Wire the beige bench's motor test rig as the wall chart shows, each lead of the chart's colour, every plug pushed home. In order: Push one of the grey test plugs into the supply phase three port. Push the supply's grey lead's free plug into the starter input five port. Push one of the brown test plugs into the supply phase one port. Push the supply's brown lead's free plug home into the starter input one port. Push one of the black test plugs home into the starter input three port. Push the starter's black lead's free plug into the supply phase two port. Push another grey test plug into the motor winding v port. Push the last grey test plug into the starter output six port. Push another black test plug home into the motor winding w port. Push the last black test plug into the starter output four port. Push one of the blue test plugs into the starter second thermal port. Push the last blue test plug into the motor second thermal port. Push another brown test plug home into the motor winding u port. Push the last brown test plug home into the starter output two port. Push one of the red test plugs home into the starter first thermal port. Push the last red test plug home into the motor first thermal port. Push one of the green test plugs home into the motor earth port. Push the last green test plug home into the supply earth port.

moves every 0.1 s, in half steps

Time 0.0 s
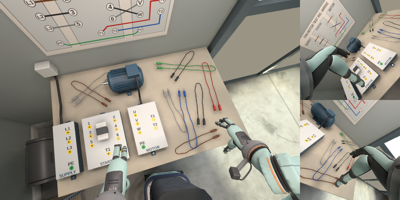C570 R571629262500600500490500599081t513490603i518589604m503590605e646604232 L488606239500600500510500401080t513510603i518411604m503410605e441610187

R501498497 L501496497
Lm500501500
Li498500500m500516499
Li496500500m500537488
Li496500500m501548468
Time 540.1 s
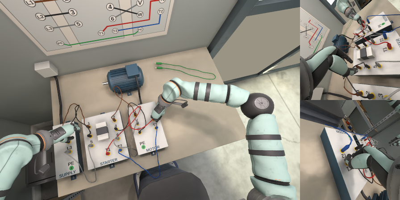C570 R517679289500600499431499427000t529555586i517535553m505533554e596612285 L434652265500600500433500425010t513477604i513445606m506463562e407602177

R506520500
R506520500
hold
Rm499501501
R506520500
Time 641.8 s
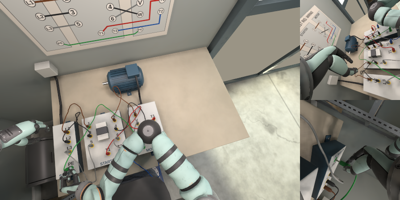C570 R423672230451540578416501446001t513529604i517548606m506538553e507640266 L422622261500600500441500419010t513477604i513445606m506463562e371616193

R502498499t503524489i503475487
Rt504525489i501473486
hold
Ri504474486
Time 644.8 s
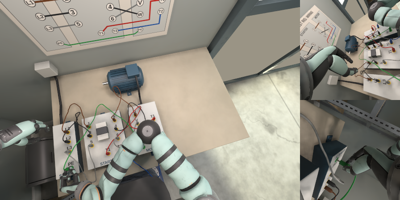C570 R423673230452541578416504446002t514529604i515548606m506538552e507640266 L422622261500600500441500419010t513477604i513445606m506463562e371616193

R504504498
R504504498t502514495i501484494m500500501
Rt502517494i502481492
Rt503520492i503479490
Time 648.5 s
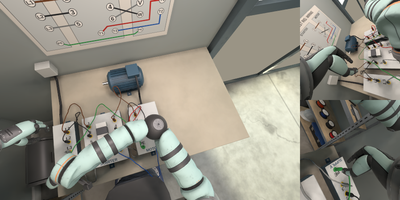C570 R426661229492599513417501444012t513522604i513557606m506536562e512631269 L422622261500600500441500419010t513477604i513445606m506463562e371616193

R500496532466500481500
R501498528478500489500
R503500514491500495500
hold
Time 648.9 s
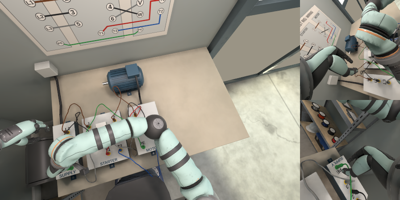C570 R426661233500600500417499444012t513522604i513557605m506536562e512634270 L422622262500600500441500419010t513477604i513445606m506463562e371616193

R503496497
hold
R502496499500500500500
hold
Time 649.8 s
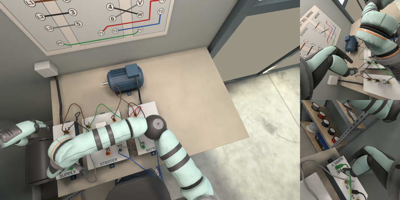C570 R426661233500600500417500444012t516523604i513559606m506536564e512634269 L422622261500600500441500419010t513477604i513445606m506463562e371616193

Rt542540477i505554483m496559541
Rt526550465i506548479m498586517
Rt502546464i508530480m501574494
Rt490532475i506513488m502540483
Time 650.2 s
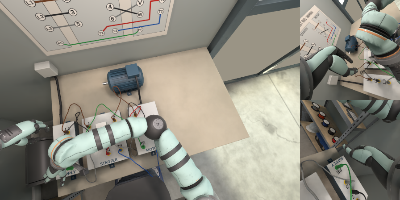C570 R426661233500600500417500444030t559571574i518614588m502613599e512634269 L422622261500600500441500419010t513477604i513445606m506463562e371616193

Rt495513488i504502498m501511492
Rt499499501i501472515m500488508
Rt499487513i497432508m500446514
Rt490478520i495421476m501415488
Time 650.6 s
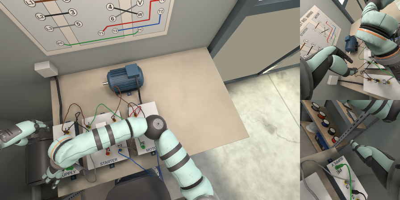C570 R426661233500600500417500444005t552582567i521590599m503607601e512634269 L422622261500600500441500419010t513477604i513445606m506463562e371616193

Rt479474519i496445455m501427458
Rt480481512i498479461m501460450
Rt487490504
Rt494497501i500500495
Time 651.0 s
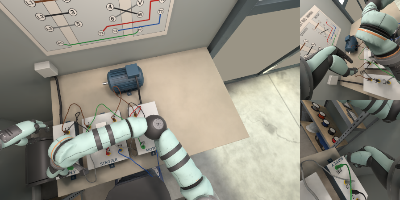C570 R426661233500600500417500444000t531558585i517535555m504534558e512634269 L422622261500600500441500419010t513477604i513445606m506463562e371616193

Rt498497500m500500496
R504504498
R504526498
R502542499
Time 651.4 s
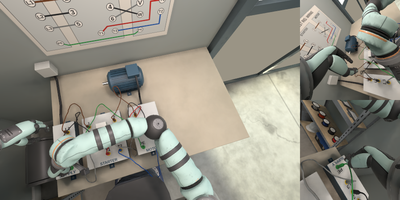C570 R426664233500600500417500444000t529555585i517535554m504534554e512636270 L422622261500600500441500419010t513477604i513445606m506463562e371616193

R502546499502500499500
R504540498
R504534498
R504528498
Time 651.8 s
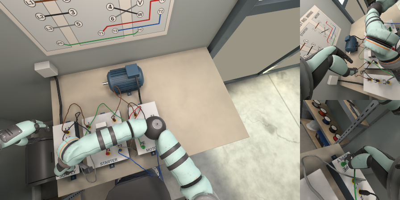C570 R426673233500600500417500444000t529555585i517535554m504533553e513642270 L422622262500600500441500419010t513477604i513445606m506463562e371616193

R503520497
R501512497
R501512497
R501512497m500501501
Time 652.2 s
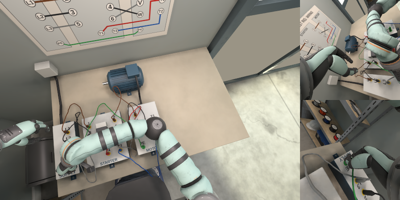C570 R426677233499600500417500444000t529555585i517535553m504533553e513644270 L422622261500600500441500419010t513477604i513445606m506463562e371616193

R501512497
R503516497501500497500m500501502
R502518499
R501518497
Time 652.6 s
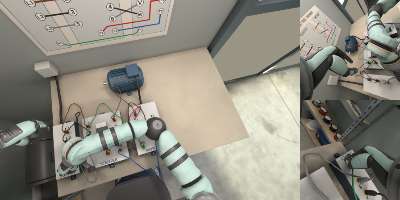C570 R426678234499600500417499444000t529555585i517535553m505534553e513646270 L422622262500600500441500419010t513477604i513445606m506463562e371616193

R501520497
R501522497i501501501
hold
hold
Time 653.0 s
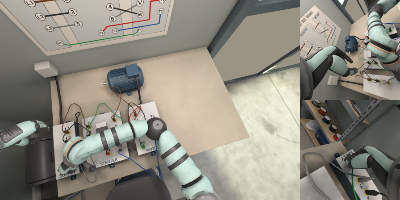C570 R427679234499600499417498444000t529555585i517535553m505534553e513646270 L422622261500600500441500419010t513477604i513445606m506463562e371616193

Rm500501503
hold
hold
R500500496
R498482496m499501502
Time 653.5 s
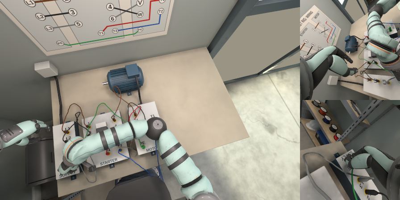C570 R427678234499600500417499444000t529555585i518536554m505534554e513646270 L422622262500600500441500419010t513477604i513445606m506463562e371616193

R498456494m499501502
R502434495
R505424496m499500500
R504430498i500499500m500499498
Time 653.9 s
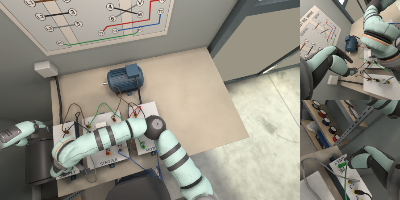C570 R426665233500600501417501444000t529555585i518536554m504535555e512637270 L421621261500600500441500419010t513477604i513445606m506463562e371616193

R503458501
R503484501
R502496499
hold
hold
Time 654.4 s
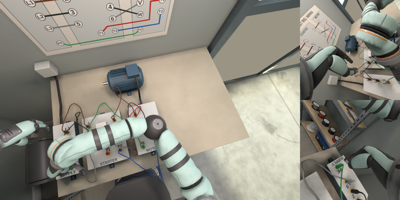C570 R426662233501600500417501444000t529554585i518535554m504534554e512634269 L421622262500600500441500419010t513477604i513445606m506463562e371616193

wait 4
R504498498
hold
hold
hold
Rt499495505i499496510
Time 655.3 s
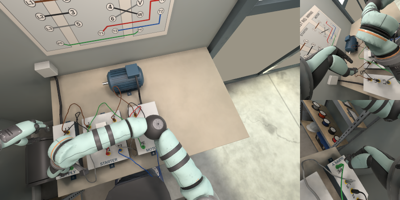C570 R426662233501600501417501444000t529554585i518535554m504534554e512634269 L422622261500600500441500419010t513477604i513445606m506463562e371616193

Rt498480515i499501533m500501503
Rt492456521i499525550m501501504
Rt488446514i499554541m501502507
Rt488451504i498554519
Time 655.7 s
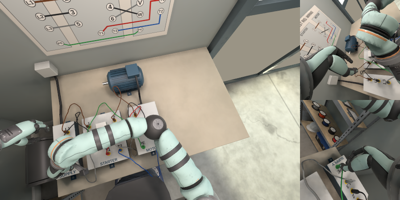C570 R426662233501600501417501444012t524519606i519553603m505535558e512634269 L422622261500600500441500419010t513477604i513445606m506463562e371616193

Rt489470497i494535501m500502504
Ri496514497m500501503
hold
hold
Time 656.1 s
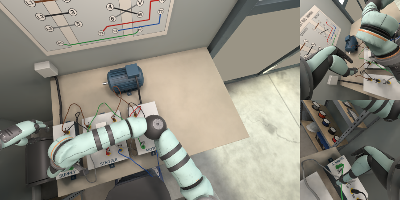C570 R426662233501600501417501444060t513490603i513589604m505536562e512634269 L422622261500600500441500419010t513477604i513445606m506463562e371616193

R516486507t500507501i500497501
R530474516t500513501i500491501
R544468523500504500500t500515501i500488501
R555468529500508500500t500512500i500488500
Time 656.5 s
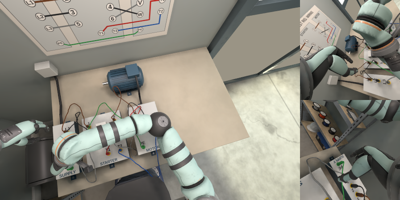C570 R432658237500600501416501445045t513501605i513580606m505536563e517632272 L421622261500600500441500419010t513477604i513445606m506463562e371616193

R570474538500512500500t500512500i500489500
R584480548500516500500t500513500i500488500
R594486555500520500500t500514500i500488500
R596490556499522498500t500511500i500488500
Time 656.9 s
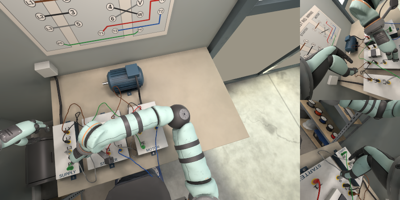C570 R449654247499600501410500456024t513515605i513566605m505536563e536630279 L422622262500600500441500419010t513477604i513445606m506463562e371616193

R596492556499524498500t500509500i500489500e603506514
R596492556499524498500t500504499i500493499m500500499
R598494555499524498500t500499500i500498500
R596496556499526498500t500502499i500497499
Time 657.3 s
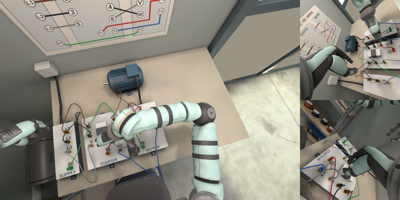C570 R470652260500600500404500473011t513522604i513556605m505536562e560630281 L422622261500600500441500419010t513477604i513445606m506463562e371616193

R596496556499526498500t501513497i502487497m500500499
R596496556499526498500t500501500i500499500m500500501
R596496556499528498500t500505499i500496499m500501500
R596496556500528500500t499495502i498506502m500500501
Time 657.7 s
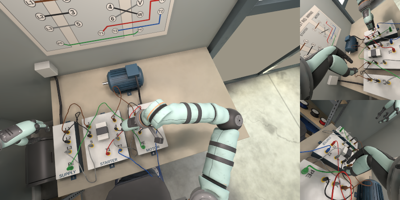C570 R491652272500600500400500494004t513527603i514551604m505536562e583630275 L422622262500600500441500419010t513477604i513445606m506463562e371616193

R596498556500528500500
R596498556499528498500
R596498556499528498500t500498500
R594498556501526497500
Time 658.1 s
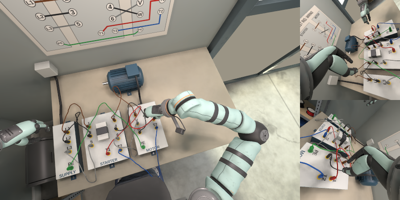C570 R512652285499600499401499515009t513524605i513555606m505536563e602628263 L422622262500600500441500419010t513477604i513445606m506463562e371616193

R594496556502526499500
R594496555500528500500
R594498555499528498500
R594498556501526497500
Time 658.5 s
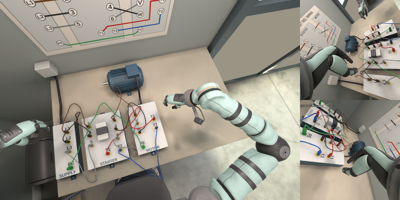C570 R533652298499600499406500535010t513523604i512555606m505536563e613625250 L422622262500600500441500419010t513477604i513445606m506463562e371616193

R594498555502526499500
R594498555500526500500
R594498555499526498500
R595498554501526497500
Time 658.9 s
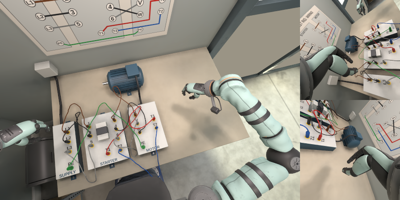C570 R554652311499600499415500553010t513523604i512555606m505536563e617622243 L422622262500600500441500419010t513477604i513445606m506463562e371616193

R594498555502524499500
R594498555502522499500
R592498555502522499500
R588498552501520497500
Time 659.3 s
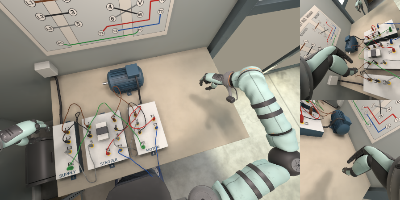C570 R574652323499600500425499567010t513523604i512555606m505536563e618622242 L422622262500600500441500419010t513477604i513445606m506463562e371616193

R580498547499512498500
R566498540500506500500
R537500522
R509498505501502497500
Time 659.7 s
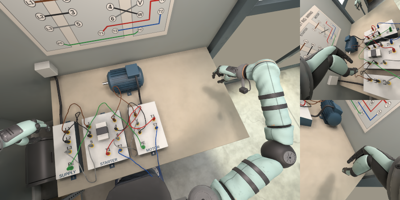C570 R589653332499600499430499571010t513523604i512555606m505536563e616626247 L422622262500600500441500419010t513477604i513445606m506463562e371616193

hold
hold
hold
R499498498
